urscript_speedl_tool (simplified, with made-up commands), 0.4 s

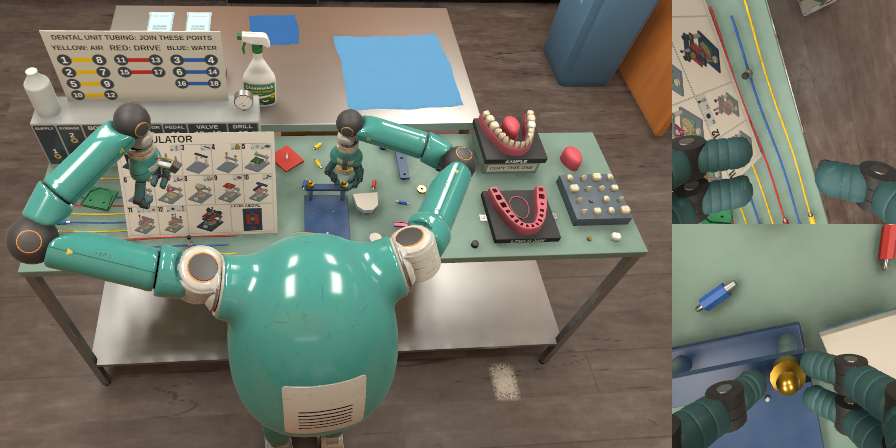R 98 1291 1100, 0 100 0, 99 0 -12, 20, tips 0 -19 146, 12 18 147, -12 18 147. L -361 1077 858, 0 100 0, -25 0 -97, 32, tips 0 25 129, 12 -24 130, -12 -24 130. Base. Camera 1387, 5 81 59, 100 -6 0

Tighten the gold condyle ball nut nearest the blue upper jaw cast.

right: speedl(in_tool([-0.004, 0.003, 0.000, 0.00, 0.00, -1.91]), a=5)
right: rq_move(214)
right: set_thumb([0.000, 0.000, 0.000])
right: set_index([0.000, 0.000, 0.000])
right: set_middle([0.000, 0.000, 0.000])
left: speedl(in_tool([0.000, 0.000, 0.000, 0.00, 0.00, 0.00]), a=5)
left: rq_move(191)
left: set_thumb([0.000, 0.000, 0.000])
left: set_index([0.000, 0.000, 0.000])
left: set_middle([0.000, 0.000, 0.000])
set_base([0.000, 0.000, 0.000])
